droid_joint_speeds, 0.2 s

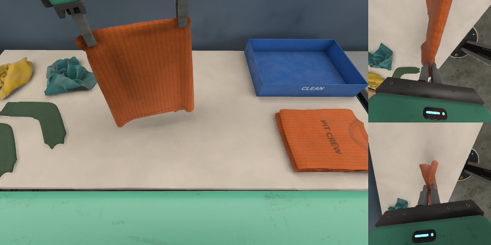R joints 115 14 -97 84 -65 92 -43, 582 8 431, -1 0 -100, -93 -37 1, 7. L joints 108 48 -83 111 109 -104 -2, 505 215 432, 0 -1 -100, -93 -37 0, 8. Torso joints 692. Base. Head 0 57. Camera 125 1 669, 54 0 -84, 0 -100 0

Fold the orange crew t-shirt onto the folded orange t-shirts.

[0.12, 0.20, -0.05, 0.37, 0.08, -0.09, 0.87, 0.93, -0.10, -0.12, 0.06, -0.25, -0.07, -0.06, -0.81, 0.93, 0.001, 0.000, 0.000, 0.00, 0.00, 0.00]
